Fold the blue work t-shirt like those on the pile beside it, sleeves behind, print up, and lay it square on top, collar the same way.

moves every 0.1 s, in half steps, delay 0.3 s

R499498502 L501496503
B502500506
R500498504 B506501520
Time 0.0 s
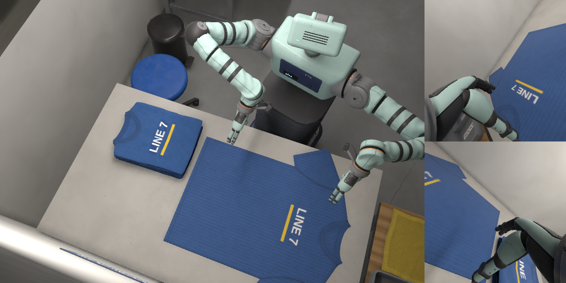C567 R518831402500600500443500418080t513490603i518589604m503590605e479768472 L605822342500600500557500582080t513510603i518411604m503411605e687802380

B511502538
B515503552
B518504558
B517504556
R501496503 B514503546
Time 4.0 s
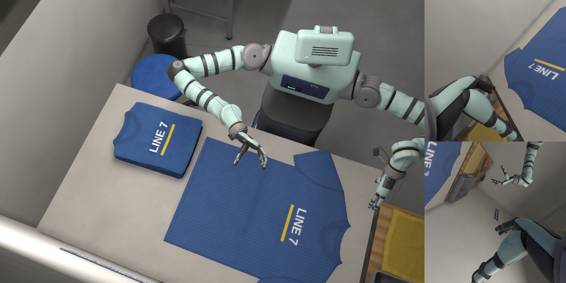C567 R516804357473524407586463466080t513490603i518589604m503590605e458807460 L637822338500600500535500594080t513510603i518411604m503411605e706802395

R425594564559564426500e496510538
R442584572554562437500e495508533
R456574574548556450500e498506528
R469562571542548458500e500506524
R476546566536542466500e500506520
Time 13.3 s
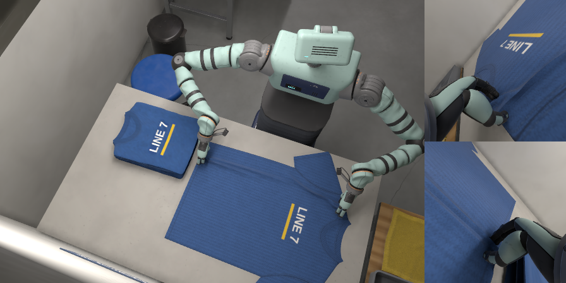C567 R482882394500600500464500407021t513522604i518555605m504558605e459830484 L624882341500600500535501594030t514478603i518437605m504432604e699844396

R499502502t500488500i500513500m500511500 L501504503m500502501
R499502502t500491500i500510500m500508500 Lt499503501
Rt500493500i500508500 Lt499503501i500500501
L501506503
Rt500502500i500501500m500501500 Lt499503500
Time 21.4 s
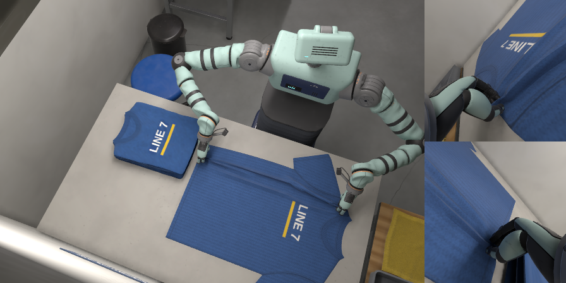C567 R482882395500600500464500407004t513532603i518549605m503549604e459830484 L624883341500600500535500594003t514466602i517450604m503450603e699844397

Ri499479490m500491496 Lt502473485i493515493
Rt504528484i499479490
L502504501t504472485i496517492m500510496
Rt504529484m500490496 Li497518492
hold
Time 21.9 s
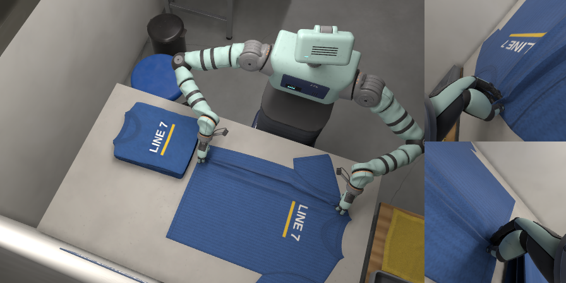C567 R482882395500600500464500407002t514533603i518549605m504548604e459830484 L624883341500600500535500594002t513466603i520452604m504450604e699844397

Ri498478489 Li500519491m500510496
Rm501490495 Lt506471484i500520491
hold
Lm501510496
hold
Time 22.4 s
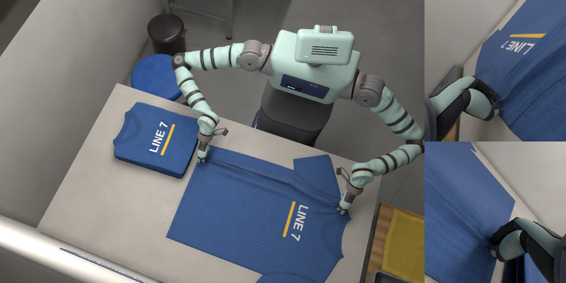C567 R482882395500600500464500407002t514533603i518548605m503548605e459830484 L624883341500600500535501594002t512467603i518452604m503451604e699844397

R499502502 Lm501511495
R500496500 L500498500t505470483
R498486499 L501488498
R495474496 L501474494501500498500i498520490
R494462493500498500500 L500462491
R494454490 L497454488
R492450485 L495450482
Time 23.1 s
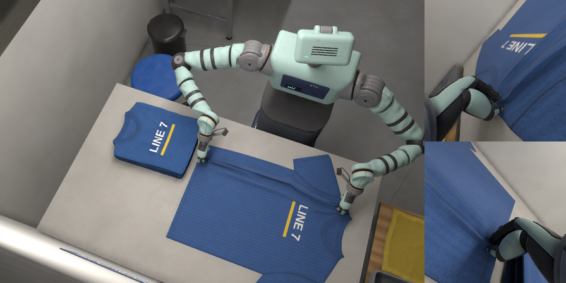C567 R482881394500600500464500407002t514533603i519548605m504548605e459828484 L624881340500600500535500594002t512467603i518453605m502452604e699842395

R491450481 L493450477
R490450475 L491450476
R489452473 L489450473
R489452471 L489452471
R488452470 L488454470
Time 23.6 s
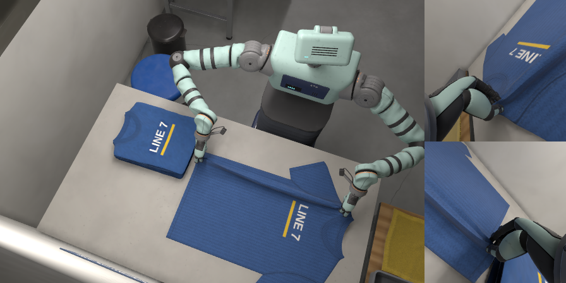C567 R479869390500600500465500406002t514533603i519548605m504548605e457822479 L623869335500600500535499594002t512467603i518453605m502452604e697835388

R487452467 L489454468
R487454467 L488454465
R487456467 L488454465
R488456465 L487456467
R488456465 L487456467
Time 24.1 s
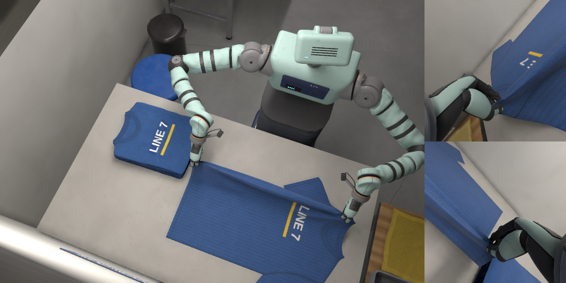C567 R476856380500600501465501406002t514533603i519548605m504548605e457819471 L619856326501600501535499594002t512467603i518453605m502452604e691830380

R487458467 L487458467
R487458467 L488458465
R488458465 L486458465
R488458464 L486460465
R486460465 L486460465e458492476
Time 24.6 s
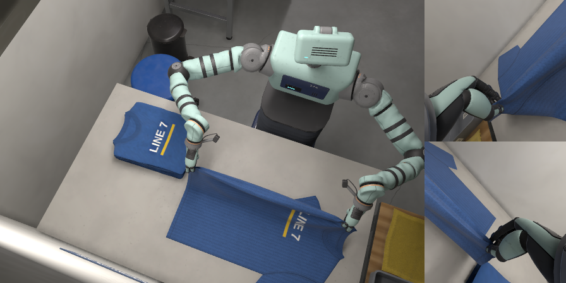C567 R472845370500600501465501406002t514533603i519548605m504548605e458817461 L615845316501600501535499594002t512467603i517453605m502452604e683825373

R486460465 L486460465
R485460462 L487460463
R485462462 L487462463
R485462462 L485464462
R485464462 L484464459
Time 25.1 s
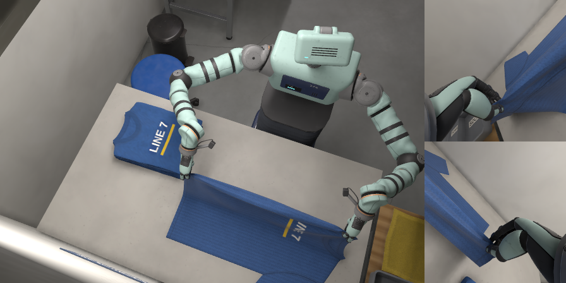C567 R468834360500600501465501406002t514533603i519548605m504548605e462814449 L611835305501600501536499593002t512467603i517453605m502452604e673821366

R488468465 L486466465
R489472471 L489472471
R492478479 L492478479
R494484484 L495484487
L498490495
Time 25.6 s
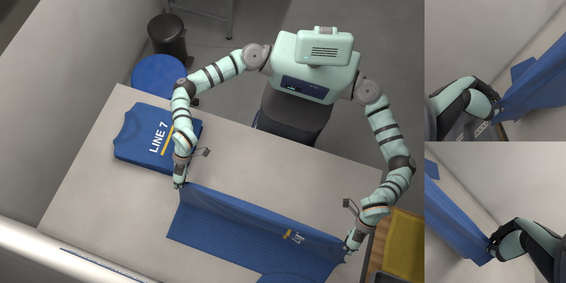C567 R464826349501600501465501406002t514533603i519548605m504548605e467810438 L607826294501600501536499593002t512467603i517453605m502452604e661815362

R500494500 L500494500
hold
hold
hold
hold
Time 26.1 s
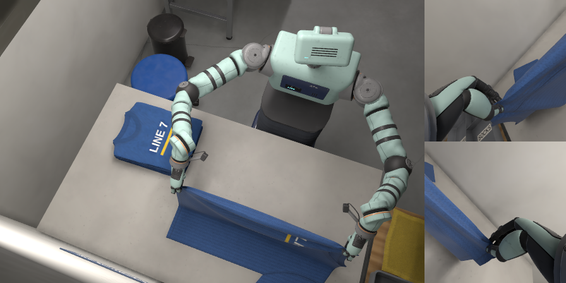C567 R463823345500600500465501406002t514533603i519548605m504548605e468809435 L606824291501600500536499593002t512467603i517453605m502452604e659814361

hold
L503496504
hold
hold
hold
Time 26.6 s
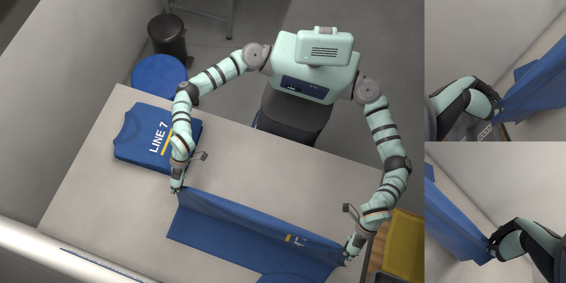C567 R463823345500600500465500406002t514533603i519548605m504548605e468809436 L606824291501600500535499594002t512467603i517453605m502452604e659814361

hold
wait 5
R504500511 L504500511
R508504521 L508504521
R511510532 L512508530
R513514537 L515512538
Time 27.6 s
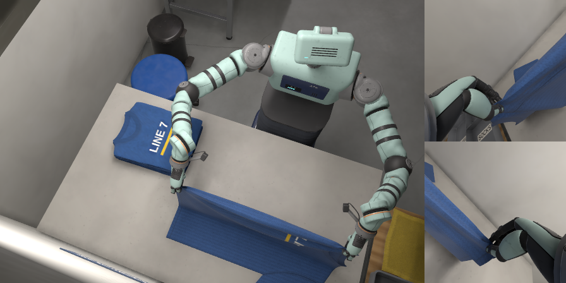C567 R463823346500600500465500406002t514533603i519548605m504548605e468809436 L606824291501600500535499594002t512467603i517453605m502452604e660814361

R516520545 L519518544
R518526551500500500500 L521524550
R520530551 L522528552499500502500
R518532551500500500500 L521530550
R519532549498500499500 L519532549
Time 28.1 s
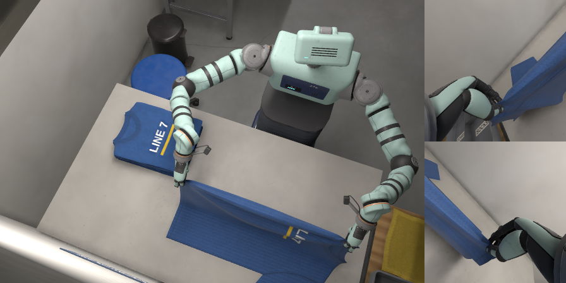C567 R466828355500600500465500406002t514533603i519548605m504548605e462812447 L610829300501600500535500594002t512467603i517453605m502452604e671818365

R518534546497500501500 L520534547499500502500e537526524
R516538545497500501500 L518538546496500503500
R516540545497500501500 L518540546496500503500
R518540546495500502500 L519540544496500500500
R518540546495500502500e496518547 L519540544496500500500
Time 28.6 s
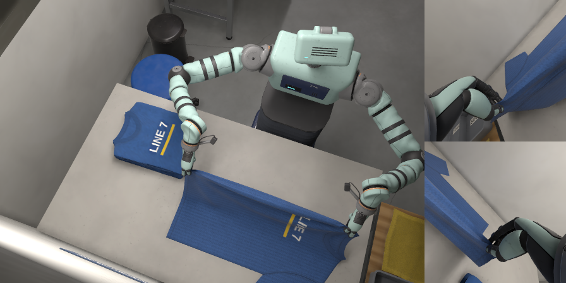C567 R471838368499600498465497407002t514533603i519548605m504548605e458815461 L615838313499600498535503594002t512467603i517453605m502452604e683825373

R516540545495500502500m500489495 L516540545495502502500
R516540545495500502500 L517540543495500502500
R516540545496500500500 L519540544495500502500
R516540545495500502500t503530483 L519540544495500502500e530526540
R518540546495500502500 L518538546495500502500e527528541
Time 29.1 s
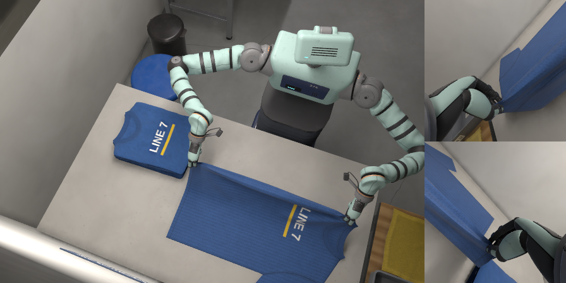C567 R476850380496600492464492407002t514533603i519548605m504548605e457818475 L619850325497600492536508593002t512467603i517453605m502452604e694830383

R518538546495500502500 L518538546495500502500
R516538545495500502500 L518540546495500502500
R516540545494500504500 L517540543494500504500
R516538545492500503500 L517538543494500504500
R518538546493500501500 L518538546495500502500
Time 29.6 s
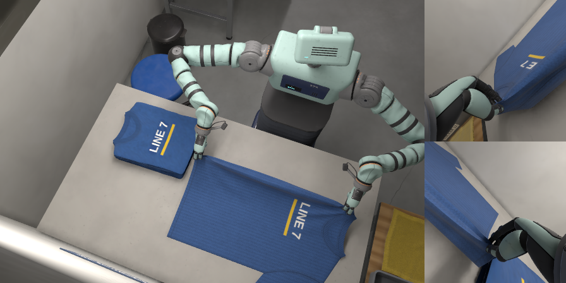C567 R480862392495599487465486408002t514534603i519548605m504548605e457818488 L624862337495599487536514592002t512467603i517453605m502452604e703836396

R518538546495500502500 L519538549493500501500
R518536546494500504500 L518536546492500503500
R517530543494500504500 L516530541494500504500
R513524537495500502500 L514524535495500502500
R509518528495500502500 L511518529496500500500
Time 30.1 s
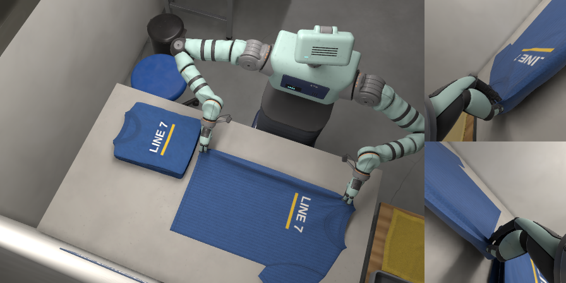C567 R485873404492598480465479409002t514534603i519548605m504548605e460821499 L628873349492598480535521591002t512467603i517452605m502452604e709842412

R509512519 L508512521
R504506511 L506506512
L503500504499500502500
hold
hold
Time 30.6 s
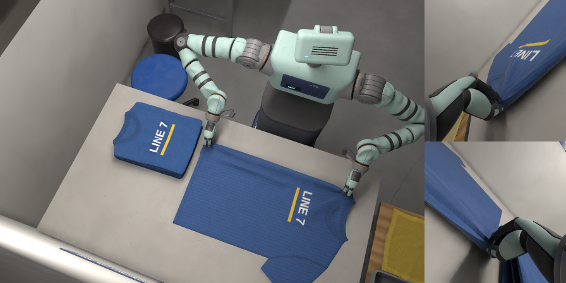C567 R488879411491597476466474410002t514534603i519549605m504548605e462824505 L631879357491597476535525590002t512467603i517452605m502451604e711845421

R501496503
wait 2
Rt503525487i497481491m500492495 Lt505474487i499517492m501508497
Rt500504498i498499499m500506500 Lt502495498i500500499m501494500
Rt499479502i499519501m500517501 Lt501521502i500479501m501479501
Rt498469501i498524500m500526500 Lt501530501i500476501m501475500
Rt499466500i499527499m500523499 Lt501534500i500472499m501479500
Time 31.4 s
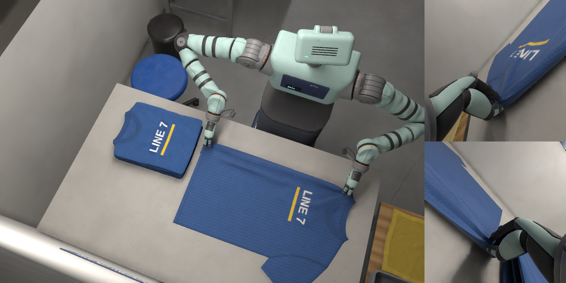C567 R488879411491597476466474410003t514534603i520549605m504549605e462824505 L631879357490597476535526590003t512467603i518452605m502450605e711845421

Rt500481499i499514499m500514499 Lt500519499i500486499
Rt500494500m500505500 Lt500507499i500494499
Lt499500500m500499500
Ri500499500 Li500501500
Rt500501500
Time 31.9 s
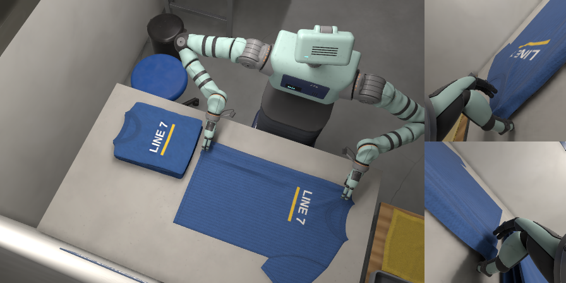C567 R488879411491597476466474410062t513502604i517576605m504576605e462824505 L631879357490597476535526590062t513498604i518424605m504424605e711845422

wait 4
L500500500
hold
hold
hold
R500488500504500497500e501502498 L500486500504498497500e497500488
R501476498509500495500e501508498 L501474498509498495500e490506480
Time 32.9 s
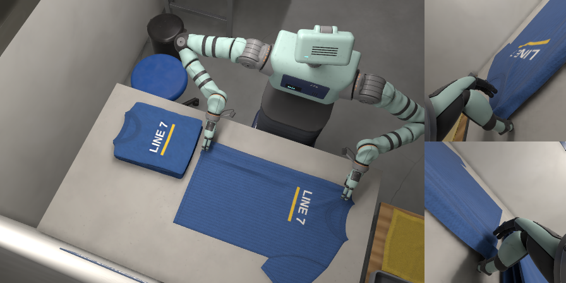C567 R488879411491597476466474410060t513503605i517575605m504576606e462824505 L631879357490597476535526590060t512497604i518424605m504424605e711845421

R501466498516500494500e505530498 L500464496516500494500e474532479
R500458496519500493500e501524487 L498458495519500491500e479512459
R499452488516500494500e489490468 L494452490517500492500e490470436
R496450476513500495500 L491450481513500495500e493454430
R488454459511500496500 L487454461511500496500e484458426
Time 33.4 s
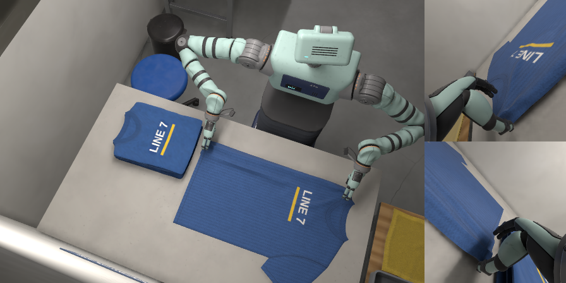C567 R488873411495599486465486408060t513503605i517575605m504576606e462827504 L631873356495599487535514593060t512497604i518424605m504424605e707848415

R483458443508500497500 L480458444508500497500e471468425
R479470437506500496500 L476470438505500498500e464484435
R479482437 L478482439503500499500e463498447
R480492440501500498500 L479492441503500499500e461508455
R480498440 L478496443
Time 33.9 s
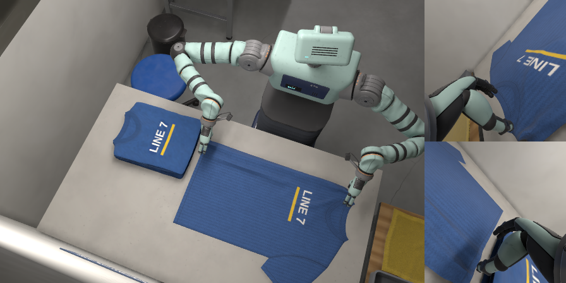C567 R484862398498600497464496407060t513503605i517575605m504576606e458823488 L627862344499600496535504593060t512497604i518424605m504424605e702838396

R478500439502500501500 L478500443500500500500
R479502437 L479502441500500500500
R478504434500500500500 L479502441500500500500
R477504436 L478504443500500500500
R478504439500500500500 L478506443500500500500
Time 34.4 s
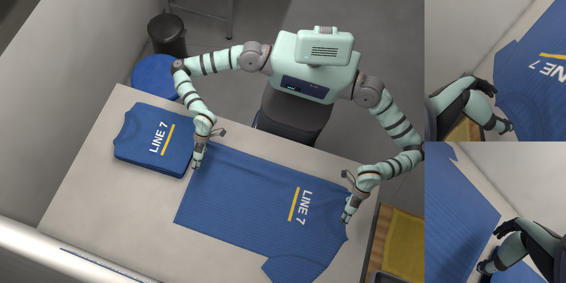C567 R478862381499600499465499407060t513503605i517575605m504576606e459830472 L620862328500600499535501594060t512497604i518424605m504424605e691840385

R477506441 L480508444
R476510442 L481510447
R477514445 L480514449
R479522450 L481522451
R480532453 L484530455
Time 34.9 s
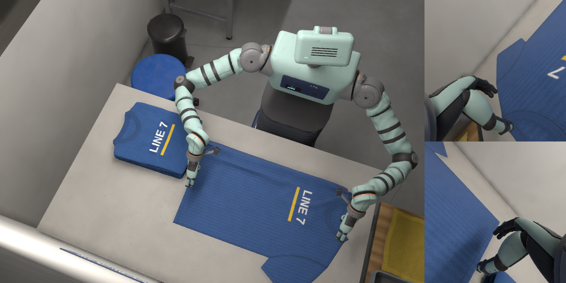C567 R472864363500600500465500406060t513503605i517575605m504576606e463834456 L614865311501600500536500593060t512497604i518424605m504424605e679842377

R484534459 L486534460
R487534467 L489534468
R489526477 L491526478
R493518486 L496518485
R498508495 L499508493
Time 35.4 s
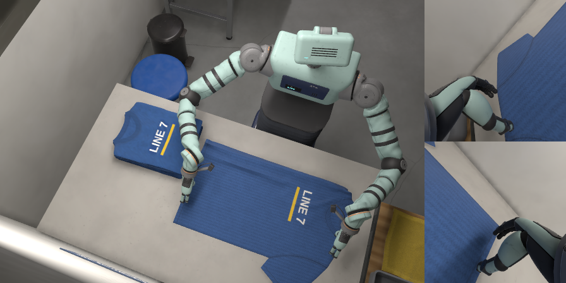C567 R467873350500600500465500406060t513503605i517575605m504576606e469838446 L610873299500600500536500593060t512497604i518424605m504424605e669845373

hold
hold
hold
hold
R501500503 L500500504
R503504504 L499504506
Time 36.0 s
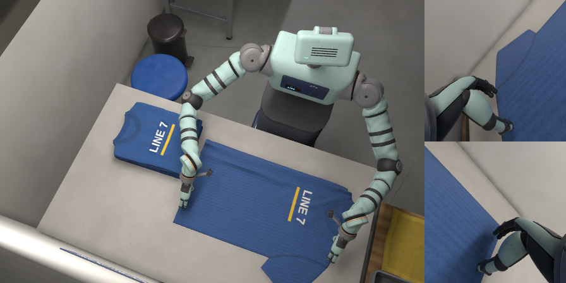C567 R466876348500600500465499406060t513503605i517575605m504576606e471839444 L609876297500600499535500593060t512497604i518424605m504424605e667845373

R504508506 L499508506
R504506506 L498510508
R502500505 L499506506
R503498504
R501500503 L499498502
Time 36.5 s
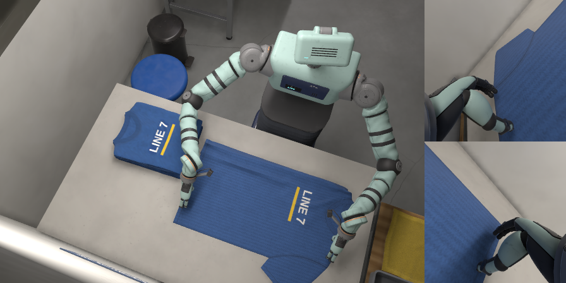C567 R466878349500600499465499406060t513503605i517575605m504576606e471840445 L609878298500600499535500594060t512497604i518424605m504424605e667847373

L499500502
R501500503 L501500503
R501500503 L501500503
R501500503 L501500503
R502500501 L501500503
